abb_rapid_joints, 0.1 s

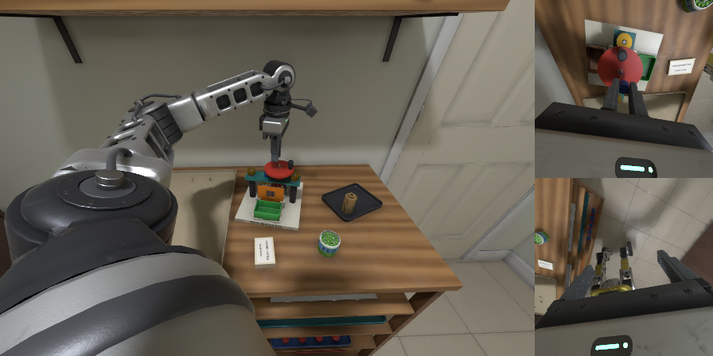R joints 138 45 -107 108 -54 97 -120, 361 -181 365, 0 0 -100, 0 -100 0, 110. L joints 66 75 -53 90 -96 104 -40, 418 465 196, -1 0 -100, -79 -61 1, 17. Torso joints 452. Base. Head 53 37. Camera 92 69 499, 48 64 -60, 80 -60 0
T_ROB_R: MoveAbsJ [137.6,45.0,-107.2,108.1,-53.7,97.0,-119.8], vmax, fine, tool0;
T_ROB_R: g_MoveTo 110.0;
T_ROB_L: MoveAbsJ [66.4,74.8,-53.5,89.7,-96.1,103.8,-40.3], vmax, fine, tool0;
T_ROB_L: g_MoveTo 17.0;
Set_torso [451.9];
Set_base [0.0,0.0,0.0];
Set_head [53.3,37.1];

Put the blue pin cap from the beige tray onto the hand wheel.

T_ROB_R: MoveAbsJ [137.6,45.1,-107.2,108.1,-53.6,97.1,-119.7], vmax, fine, tool0;
T_ROB_L: MoveAbsJ [66.3,72.4,-54.1,87.6,-97.8,102.9,-40.5], vmax, fine, tool0;
T_ROB_L: g_MoveTo 0.0;
Set_head [53.2,37.1];
